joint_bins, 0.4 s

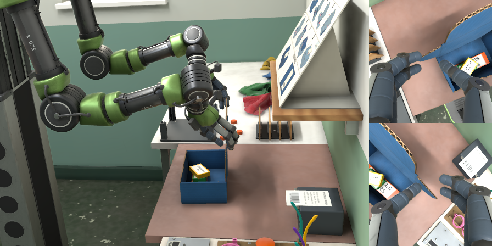R joints 1 5 100 39 -107 37, 555 -126 210, 50 24 -83, 73 -64 25, 29, tips 0 -24 145, 12 23 147, -12 23 147. L joints 1 0 107 44 -100 57, 531 132 215, 48 -17 -86, -50 -86 -11, 29, tips 0 24 145, 12 -23 147, -12 -22 146. Torso joints 788. Base. Camera 600 -1322 776, -12 91 -39, 99 10 -7

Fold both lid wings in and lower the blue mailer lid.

128 128 128 128 128 128 60 128 128 128 128 128 128 128 128 128 126 142 111 113 109 75 59 128 128 128 128 128 128 128 128 128 128 128 128 128
